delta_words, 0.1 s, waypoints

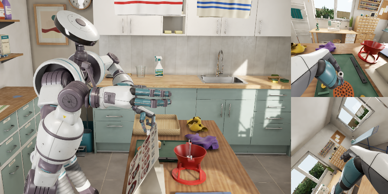R 26 219 880, 87 6 50, 50 -3 -87, 119, tips 21 -14 152, 30 130 154, 6 130 155. L 25 683 1733, 4 82 -58, -100 -1 -8, 6, tips 21 -38 153, 24 -74 155, 9 -55 79. Base. Camera 1612, 0 26 97, 100 -1 0

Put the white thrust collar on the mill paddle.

R left 1 tipaway 0 L right 63 up 39 near 99 cw 8 close 6t501488497i502512496m500500500 B500500500
